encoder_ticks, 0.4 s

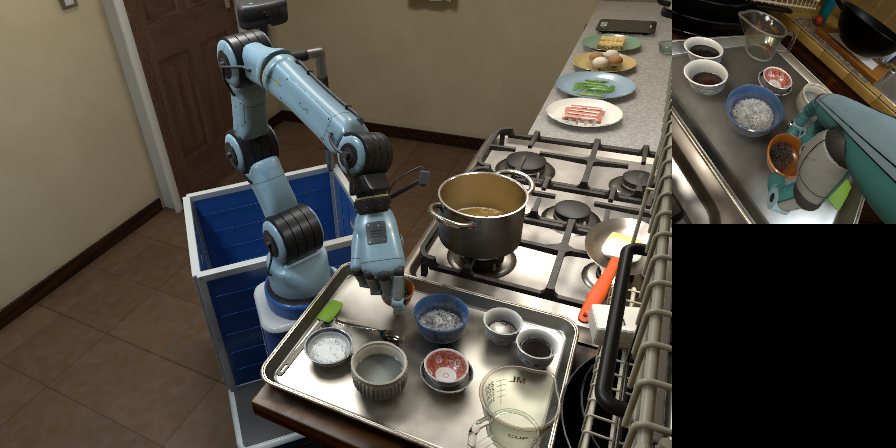R joints -18 -40 44 101 -20 45 52, 682 115 42, -2 16 -99, 94 -34 -7, 34, tips 18 20 136, 18 90 134, 7 53 74, -12 52 66, -26 49 60. Camera 1376 -153 719, -80 19 -57, 28 96 -8
1842,1593,2552,3201,1821,2563,2636,34,18,20,136,18,90,134,7,53,74,-12,52,66,-26,49,60

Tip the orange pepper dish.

1896,1521,2584,3276,1918,2399,2593,18,19,29,134,19,82,132,7,53,75,-12,52,66,-26,49,60
